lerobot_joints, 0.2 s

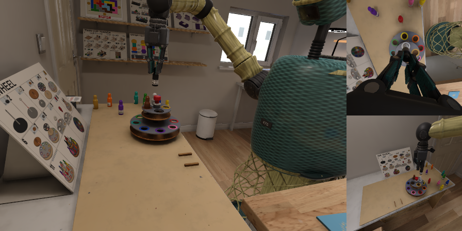R joints 147 35 49 104 -48 -81 -12, 670 -165 1159, 0 -1 -100, -86 50 0, 16. Torso joints 536. Camera 882 577 1282, -36 -86 -38, -93 35 9
{"j1.pos": 147.2, "j2.pos": 35.4, "j3.pos": 48.7, "j4.pos": 103.8, "j5.pos": -47.8, "j6.pos": -81.3, "j7.pos": -11.8, "grip.pos": 14, "t1.pos": 536.2}

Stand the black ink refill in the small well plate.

{"j1.pos": 145.9, "j2.pos": 31.3, "j3.pos": 50.4, "j4.pos": 103.0, "j5.pos": -46.1, "j6.pos": -79.2, "j7.pos": -9.2, "grip.pos": 8, "t1.pos": 535.8}
